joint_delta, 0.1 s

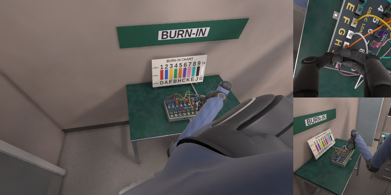R joints 13 5 76 100 -8 -111 -58, 360 -791 74, 14 8 -99, 98 -17 13, 0, tips 0 -9 158, 15 2 158, -15 11 162. Torso joints 944. Base. Head -35 50. Camera 116 -51 955, 52 -36 -77, -57 -82 0

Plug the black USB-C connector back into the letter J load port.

R499499501495500502500500t500508495i500497498m500489494 B500500500 E501500
